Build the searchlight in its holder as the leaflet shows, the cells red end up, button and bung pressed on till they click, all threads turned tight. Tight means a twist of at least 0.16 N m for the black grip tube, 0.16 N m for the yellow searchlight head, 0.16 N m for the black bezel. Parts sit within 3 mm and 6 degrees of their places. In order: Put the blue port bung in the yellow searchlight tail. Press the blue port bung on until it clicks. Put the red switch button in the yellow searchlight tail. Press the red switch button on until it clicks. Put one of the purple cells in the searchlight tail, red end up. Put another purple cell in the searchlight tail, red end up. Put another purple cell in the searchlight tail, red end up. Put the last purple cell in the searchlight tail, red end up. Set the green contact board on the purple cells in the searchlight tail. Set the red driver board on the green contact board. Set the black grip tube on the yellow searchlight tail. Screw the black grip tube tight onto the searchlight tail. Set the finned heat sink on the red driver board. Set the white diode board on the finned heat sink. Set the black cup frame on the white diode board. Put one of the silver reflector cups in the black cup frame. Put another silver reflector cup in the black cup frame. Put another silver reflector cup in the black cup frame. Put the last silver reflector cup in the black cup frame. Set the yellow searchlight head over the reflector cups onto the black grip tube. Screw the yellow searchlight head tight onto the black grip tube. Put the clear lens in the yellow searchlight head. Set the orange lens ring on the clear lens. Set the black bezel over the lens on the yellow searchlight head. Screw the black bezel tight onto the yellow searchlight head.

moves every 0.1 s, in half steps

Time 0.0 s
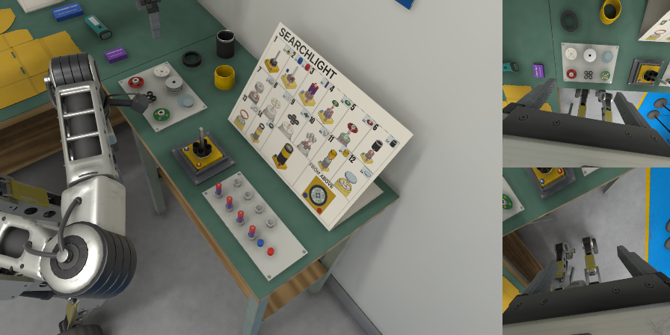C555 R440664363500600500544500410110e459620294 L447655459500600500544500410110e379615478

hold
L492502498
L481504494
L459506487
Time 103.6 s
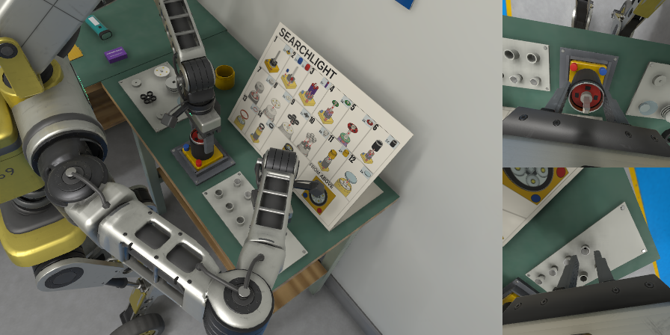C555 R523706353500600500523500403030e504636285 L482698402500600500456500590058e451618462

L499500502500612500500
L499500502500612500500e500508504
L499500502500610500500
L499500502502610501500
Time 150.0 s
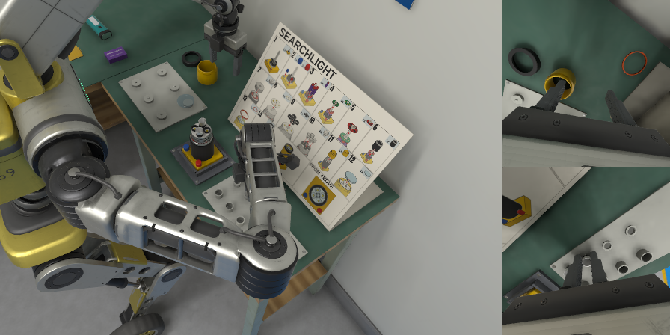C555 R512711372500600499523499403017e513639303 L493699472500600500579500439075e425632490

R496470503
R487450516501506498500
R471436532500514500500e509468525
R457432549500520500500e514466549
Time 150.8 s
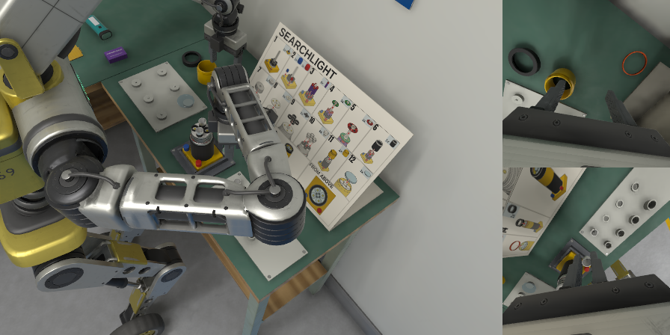C555 R497686389500600500499500400017e517627320 L493699472500600500579500439075e425632490

R448446556500524500500
R458464547500518500500
R468484537501512503500
R482504520
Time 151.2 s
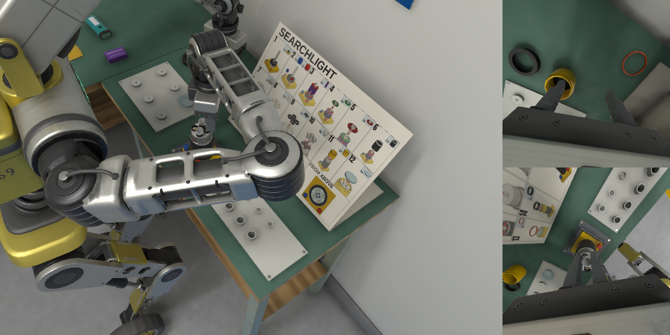C555 R488678400500600500485500401017e516621333 L493699472500600500579500439075e425632490

R493514508500502500500
hold
R500504500
hold
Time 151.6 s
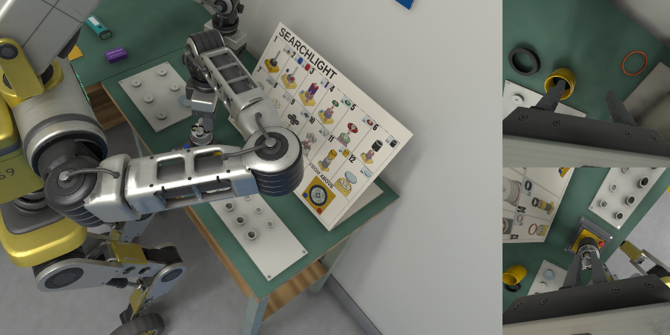C555 R487680401500600500484500401017e516622335 L493699472500600500579500439075e425632490

hold
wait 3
R500502500
R500506500
R500510500
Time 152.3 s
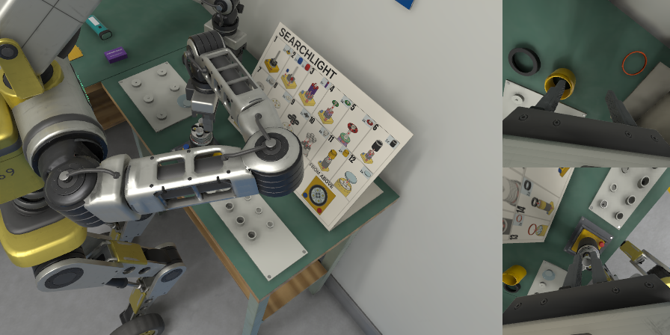C555 R487680401500600500484500401017e516622335 L493699472500600500579500439075e425632490

R500510500
R500510500
R500510500
hold
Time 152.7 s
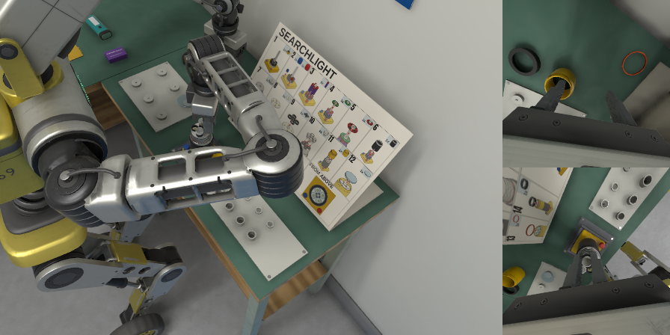C555 R487683401500600500484500401017e517623335 L493699472500600500579500439075e425632490

R500502500
hold
hold
R500500500500500500507
hold
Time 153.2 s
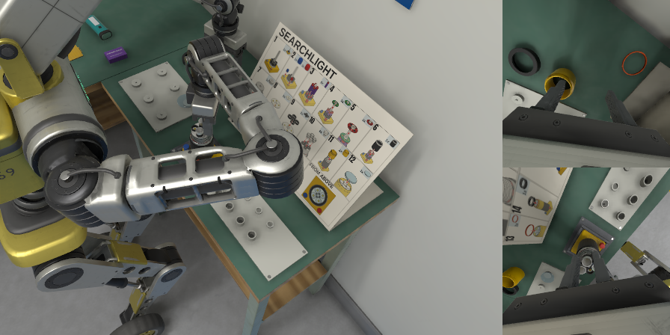C555 R487683401500600500484500401024e517623335 L493699472500600500579500439075e425632490

hold
hold
R500492500
R501478498
R511476488
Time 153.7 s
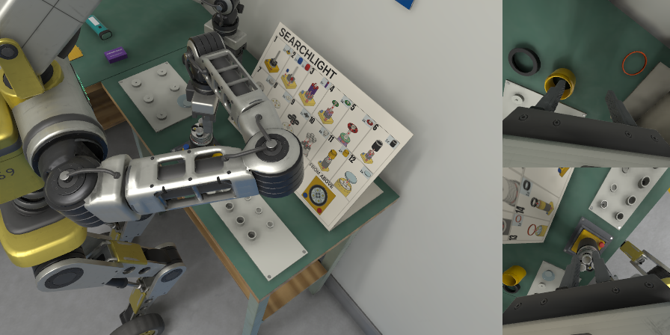C555 R487680400500600500484500401024e516622335 L493699472500600500579500439075e425632490

R528490465
R543518448500500500506
R549550440
R548572442e500536427
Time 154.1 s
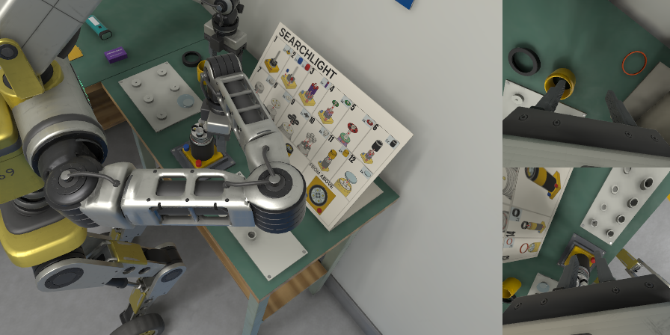C555 R495684391500600500484500401030e517626322 L493699472500600500579500439075e425632490

R544578446e496538438
R534574459e496534454
R521566475
R511552488
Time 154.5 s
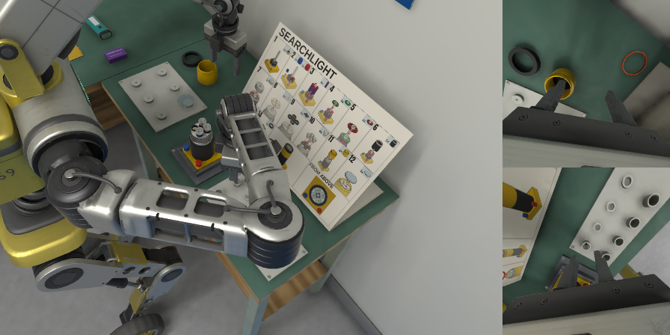C555 R503702381500600500484500401030e516633312 L493699472500600500579500439075e425632490

R505534496
R500518500
hold
hold
R500500500
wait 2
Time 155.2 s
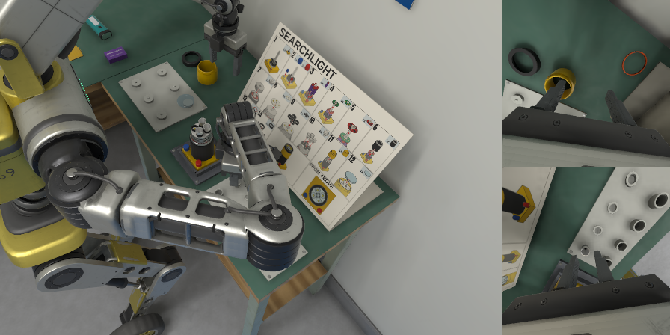C555 R503706381500600500484500401030e516636312 L493699472500600500579500439075e425632490

R500512500
R500522500
R500524500
R500518500
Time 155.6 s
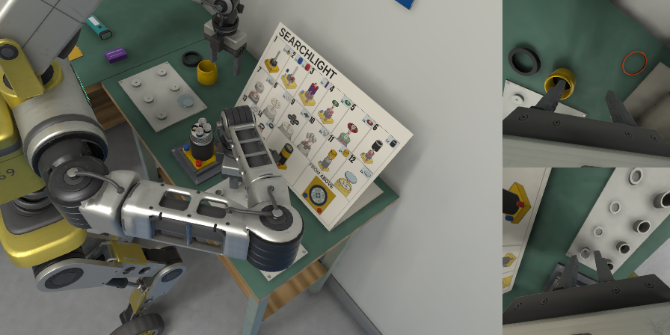C555 R503709381500600500484500401030e516638312 L493699472500600500579500439075e425632490

R500510500
R500504500
hold
R500500500500500500484
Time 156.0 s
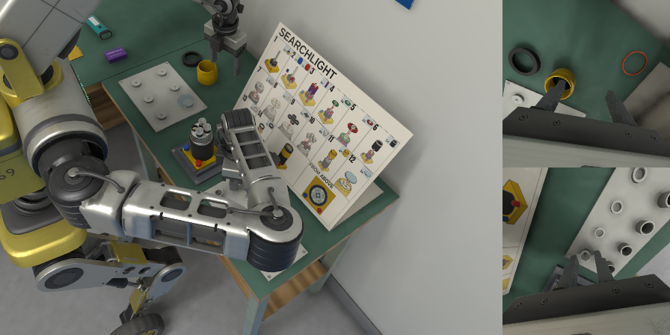C555 R503711381500600500484500401030e516638312 L493699472500600500579500439075e425632490

hold
hold
hold
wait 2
R500486500
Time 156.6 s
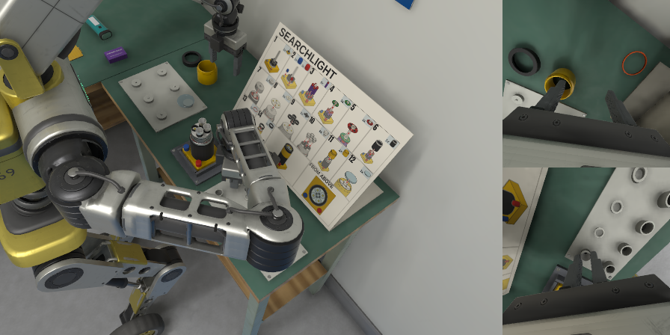C555 R503710381500600500484500401017e516638312 L493699472500600500579500439075e425632490

R500468500
R500442500
R500418500
R502400501e495452488
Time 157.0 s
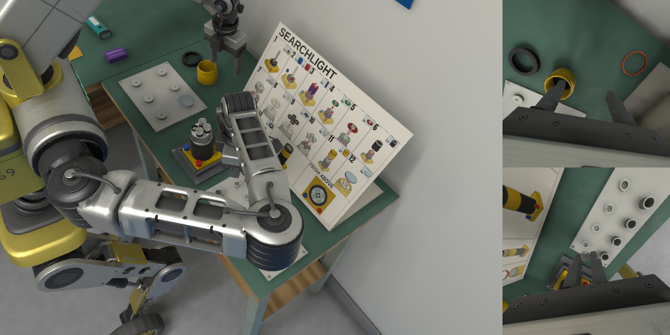C555 R503696381500600500484500401017e516633311 L493699472500600500579500439075e425632490

R496396503e494448499
R481402514e497452514
R463416530e500456537
R441448548e504462562
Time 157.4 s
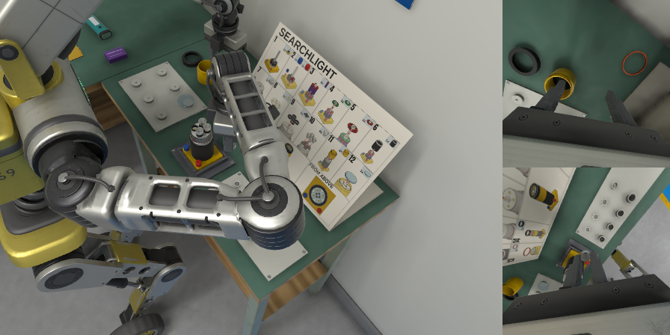C555 R497676386500600500484500401017e515623314 L493699472500600500579500439075e425632490

R425480561
R420496565
R425502561
R440512547
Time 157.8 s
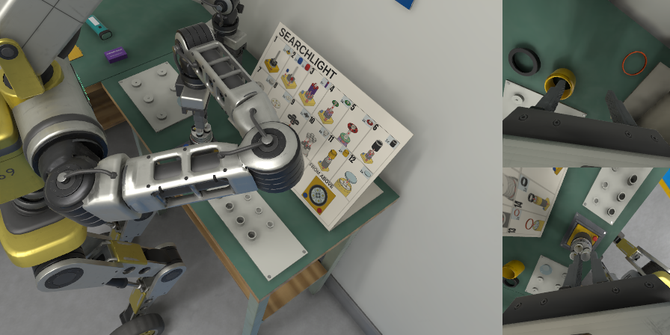C555 R481675399500600499484499401017e515618334 L493699472500600500579500439075e425632490

R460522530
R480524516
R492520507
R499512502
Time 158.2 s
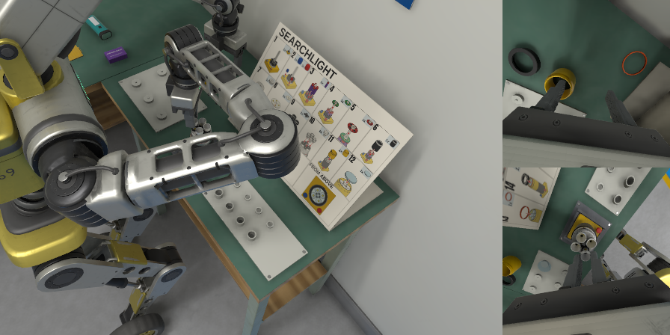C555 R477680402500600500484500401017e515619341 L493699472500600500579500439075e425632490

hold
hold
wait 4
R500502500
R500506500
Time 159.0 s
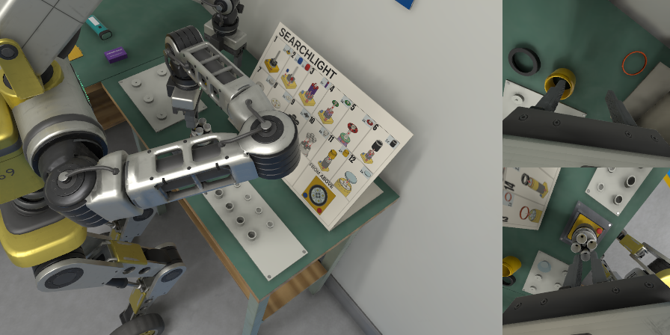C555 R477680402500600500484500401017e515620341 L493699472500600500579500439075e425632490

R500510500
R497512501
R498512499
R500510500e500498500
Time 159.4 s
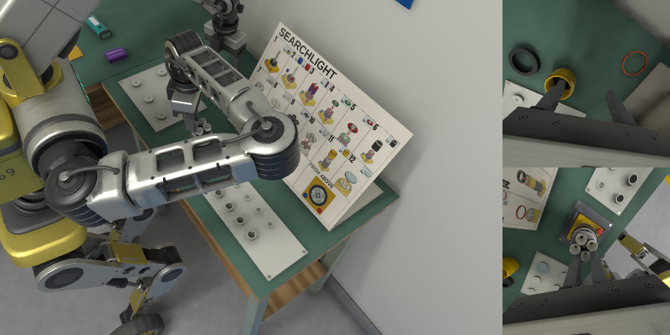C555 R477683402500600500484500401017e515621342 L493699472500600500579500439075e425632490

R502506501
hold
hold
R500500500500500500510 L491498504
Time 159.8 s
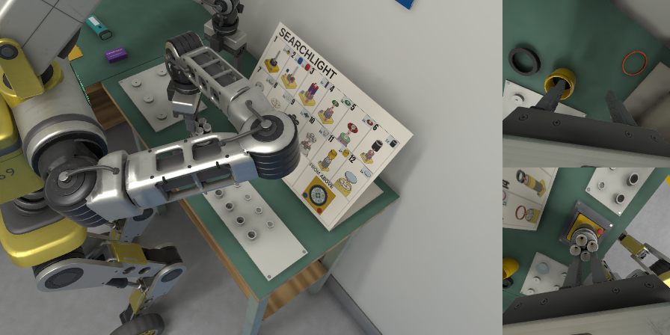C555 R477683402500600500484500401022e515620342 L493699472500600500579500439075e425632490

R500500500500500500507 L480496507
L464496515
L452496517
L452496517
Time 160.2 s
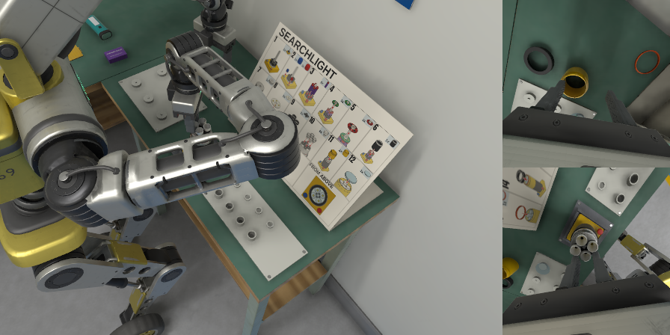C555 R477683402500600500484500401024e515620342 L486698475500600500579500439075e418631494

L460496514
L475502509
R500498500 L488508505
R501490498
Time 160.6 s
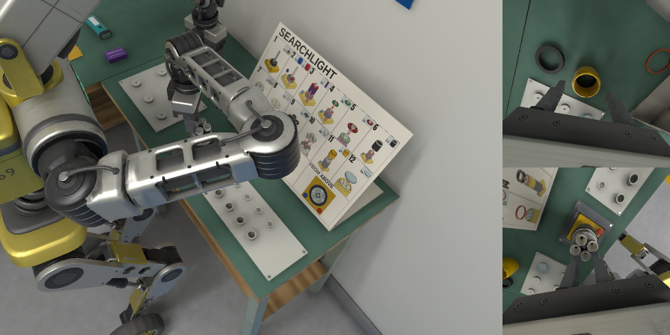C555 R477683402500600500484500401024e515620342 L480699477500600500579500439075e412631496

R507480492
R523476471
R540478449500500500540
R553482433500500500540
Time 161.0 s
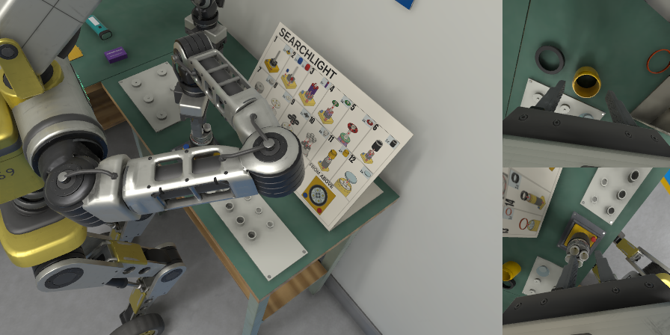C555 R483678395500600500484500401048e516619333 L480699477500600500579500439075e412631496

R560484426500500500540
R563484423500500500517
R563484423e482508396
R561482424e476508404
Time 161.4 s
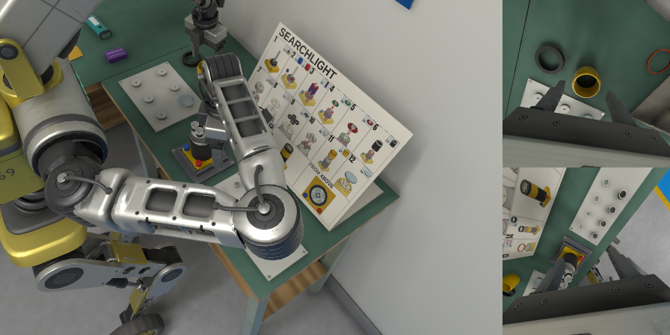C555 R497674378500600501484501401080e514622310 L480699477500600500579500439075e412631496

R561482424e471512413 L500500500
R562484425
R562484425
R558484429
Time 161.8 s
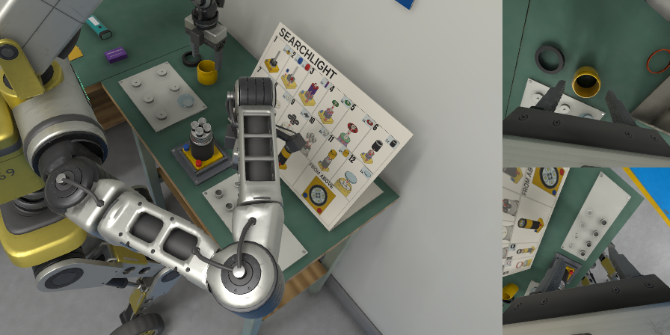C555 R510671361500600501484501401080e507625291 L480699477500600500579500439075e412631496

R551486437
R542496450
R532506463
R518514480
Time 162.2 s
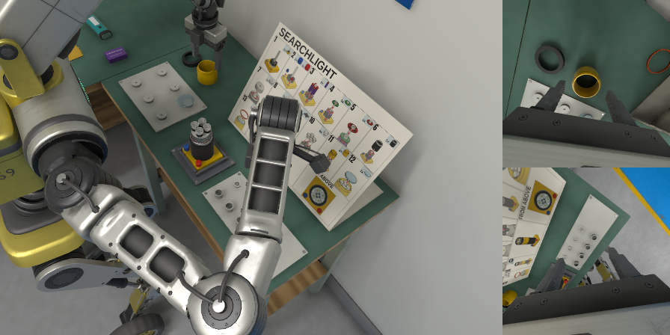C555 R518670351500600501484501401080e501629282 L480699477500600500579500439075e412631496

R507514492
R500510500
hold
hold
hold
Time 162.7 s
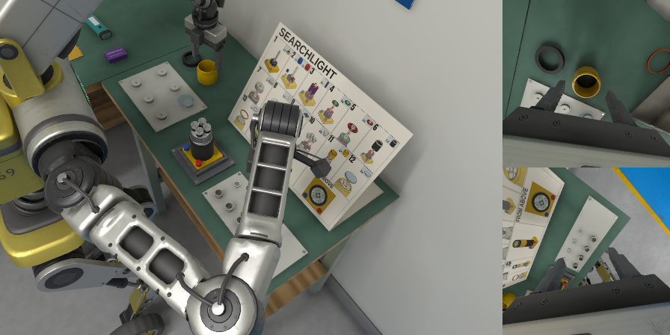C555 R518672350500600500484500401080e501630281 L480699477500600500579500439075e412631496

L500510500
L500520500
L498532499498498499500e503504499
L498540499e505508498
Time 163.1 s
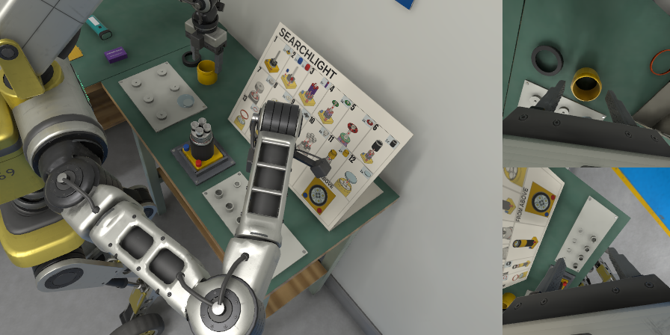C555 R518672351500600500484500401080e501630282 L480703477500600500580500440075e412632496

Re498494499 L501536498500500500500e507514499
L501532498
L500522500
L499514502
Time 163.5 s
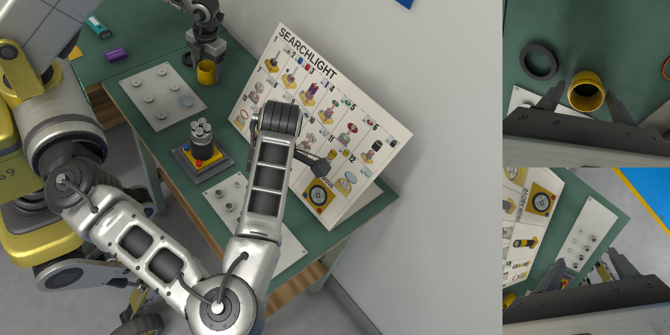C555 R518672351500600500484500401080e501629281 L480710476500600500580500439075e414635496

L500506500
L500504500
hold
hold
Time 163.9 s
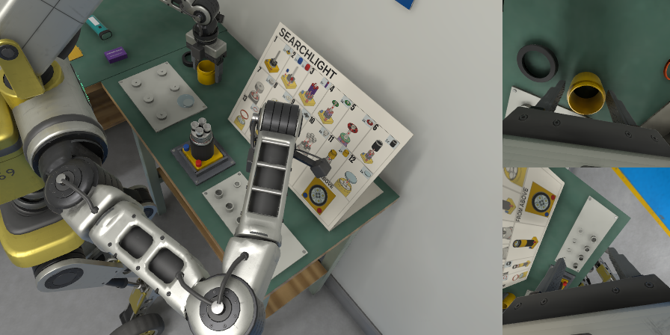C555 R518672351500600500484500401080e501629281 L480711477500600500580500440075e414636496

L500500500500500500478
hold
hold
hold
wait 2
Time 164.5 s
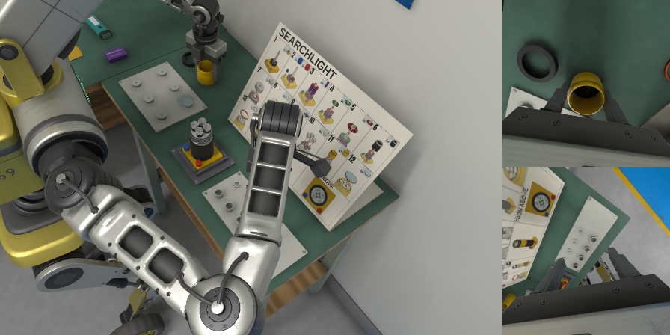C555 R518672351500600500484500401080e501629281 L480711477500600500580500440058e414636496

L499486497
L500470491
L502456464500496500500
L502450435500492500500
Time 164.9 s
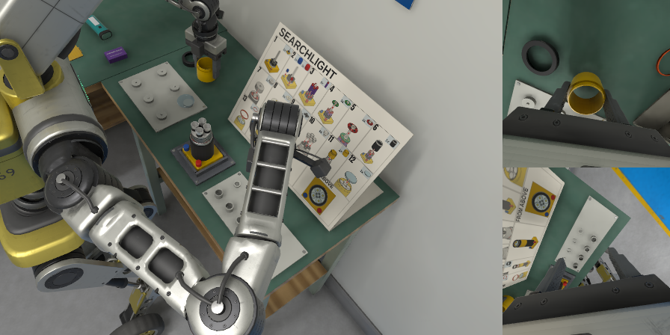C555 R518672351500600500484500401080e501629281 L480705473500600500580500441058e414633496

L501446416500490500500
L503444408500490500500
L502446405500488500500
L503446403500488500500e541464475
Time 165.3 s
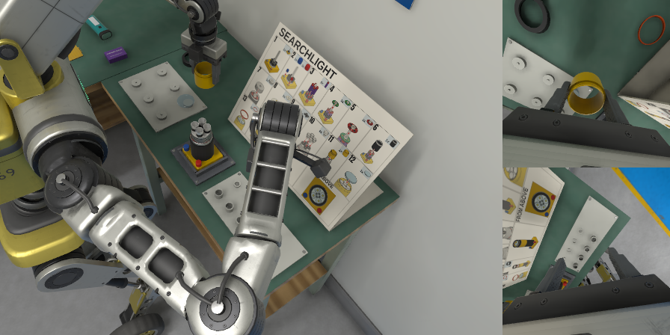C555 R518672351500600500484500401080e501629281 L481693454501600500585500447058e421628492

L502446405499490502500e548462467
L502444405499490502500e547464464
L502446405498488499500e549464457
L501446404500488500500
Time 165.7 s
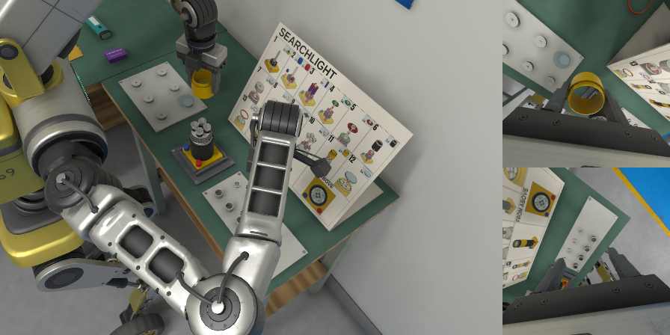C555 R518672351500600500484500401080e501629282 L481681433500600500589500455058e431619484

L502446405500490500500
L504446406498490499500
L501454407497488501500
L503470412499490502500
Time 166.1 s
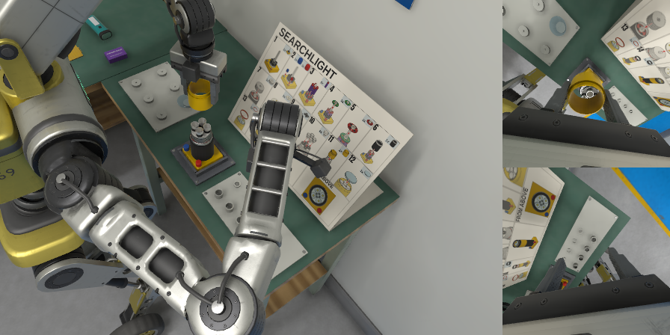C555 R518672351500600500484500401080e501629282 L481670412500600500593500462058e441612472

L502502435500494500500
L501532462
L502536485
L500526496
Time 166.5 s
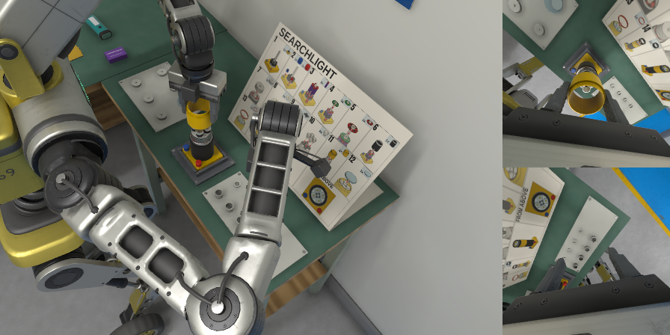C555 R518672351500600500484500401080e501629281 L482674402500600500594500465058e447612465

L500512500
hold
hold
hold
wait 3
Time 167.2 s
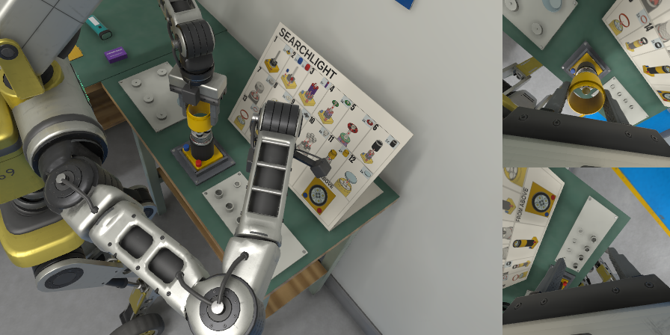C555 R518672351500600500484500401080e501629281 L482675402500600500594500465058e447613465

L500504500
L500508500
L498516499
L498522499e502500497
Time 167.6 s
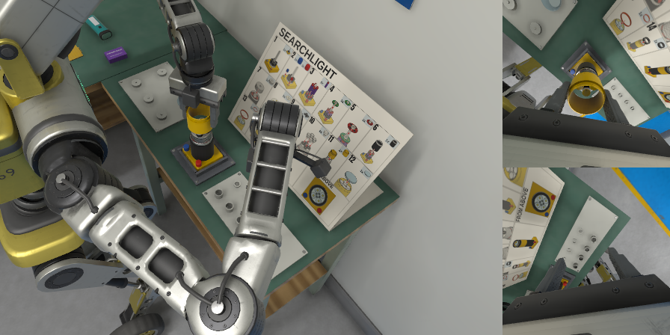C555 R518672351500600500484500401080e501629281 L481678402500600500594500465058e447614465

L500526500e504504497
L502526501
L500528500
L499526497
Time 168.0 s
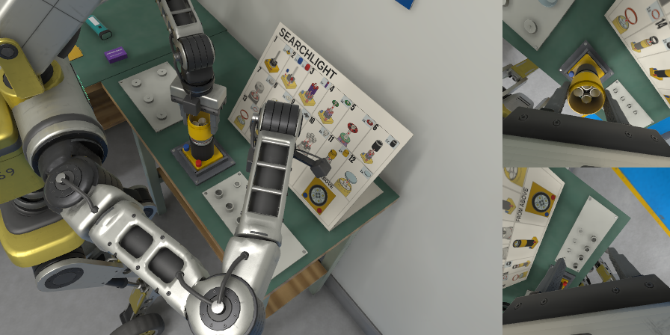C555 R518672351500600500484500401080e501629281 L482684402500600500594500465058e448616465

L500522500
L500516500
L500510500
L500506500
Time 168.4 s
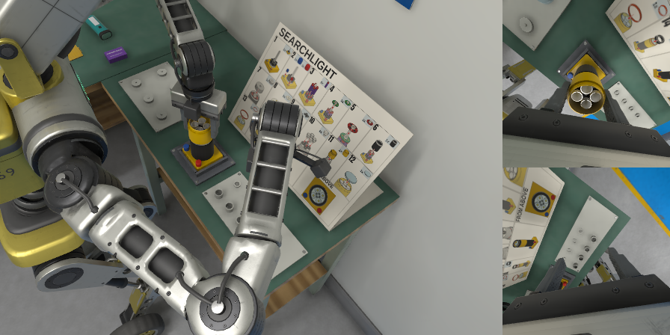C555 R518672351500600500484500401080e501629281 L482687402500600500594500465058e449618465

L500504500
hold
hold
L500500500500520500500
L500500500500544500500
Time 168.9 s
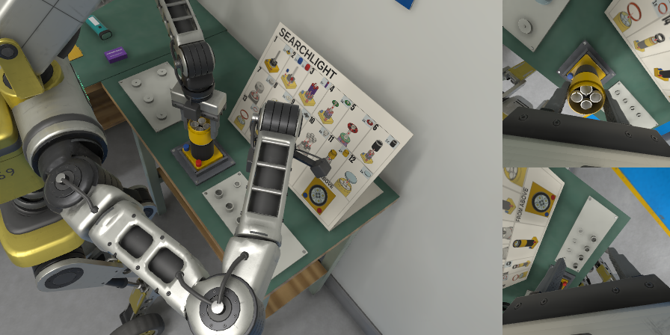C555 R518672351500600500484500401080e501629281 L482687402500600500591500459058e449618465

L500500500500568500500
L500500500500586500500
L500500500500592500500
L500500500500594500500
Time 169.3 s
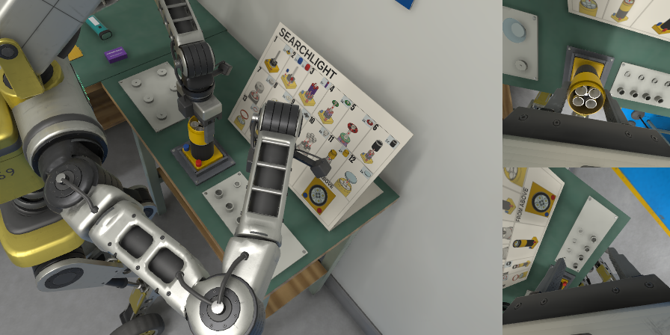C555 R518672351500600500484500401080e501629281 L482687402500600500553500415058e450621465

L500500500500596500500e502510501
L500500500500596500500
L500500500500594500500
L500500500500594500500
